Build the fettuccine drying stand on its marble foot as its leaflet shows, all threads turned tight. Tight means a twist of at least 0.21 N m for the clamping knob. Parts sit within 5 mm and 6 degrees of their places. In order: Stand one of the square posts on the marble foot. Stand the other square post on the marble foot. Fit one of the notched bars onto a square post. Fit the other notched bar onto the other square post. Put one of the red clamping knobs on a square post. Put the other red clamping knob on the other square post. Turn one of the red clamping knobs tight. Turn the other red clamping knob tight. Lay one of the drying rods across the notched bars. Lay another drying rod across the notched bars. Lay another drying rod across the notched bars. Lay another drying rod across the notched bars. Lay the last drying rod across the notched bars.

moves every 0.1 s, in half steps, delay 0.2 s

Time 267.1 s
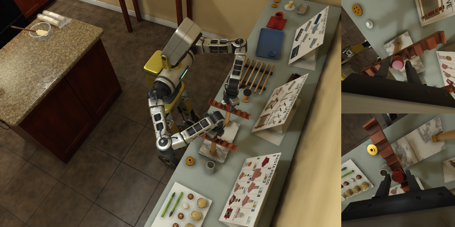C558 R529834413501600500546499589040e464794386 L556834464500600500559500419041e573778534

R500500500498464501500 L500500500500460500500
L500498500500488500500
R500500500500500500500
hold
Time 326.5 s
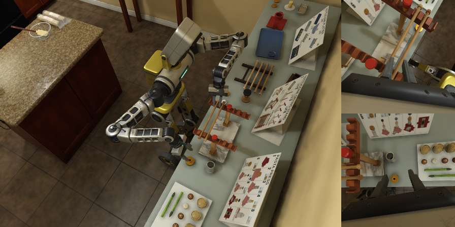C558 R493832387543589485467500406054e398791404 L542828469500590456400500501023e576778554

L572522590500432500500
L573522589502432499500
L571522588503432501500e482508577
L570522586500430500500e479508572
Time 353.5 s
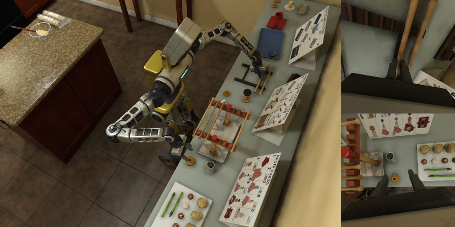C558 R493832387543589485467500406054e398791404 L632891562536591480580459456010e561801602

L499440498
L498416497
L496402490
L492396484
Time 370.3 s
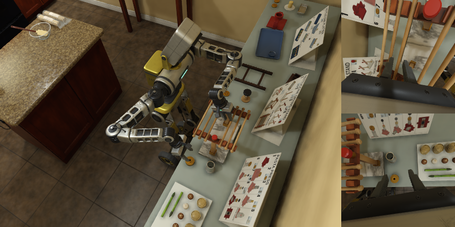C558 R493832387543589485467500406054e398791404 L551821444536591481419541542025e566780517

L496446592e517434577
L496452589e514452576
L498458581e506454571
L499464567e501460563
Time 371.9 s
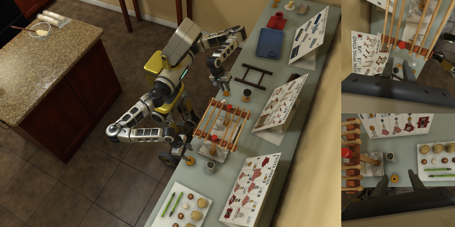C558 R493832387543589485467500406054e398791404 L549804473536591481419541542025e570762542

hold
hold
hold
hold
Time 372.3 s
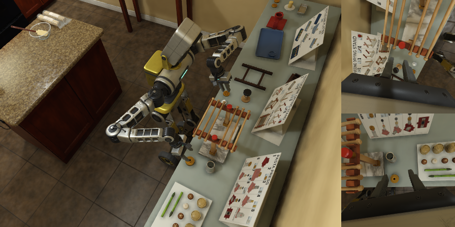C558 R493832387543589485467500406054e398791404 L549804473536591481419541542025e570762542

done
